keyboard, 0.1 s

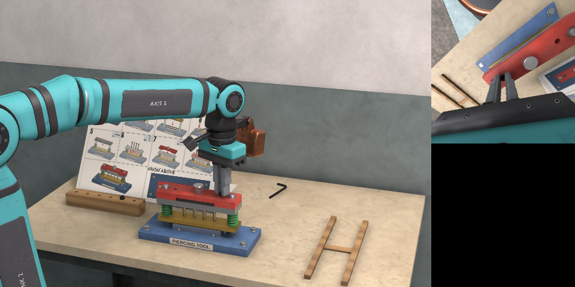R 6 637 1412, 0 100 1, -72 0 69, 11. Camera 776, 0 35 94, 100 1 0

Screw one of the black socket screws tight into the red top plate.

> e12 x11
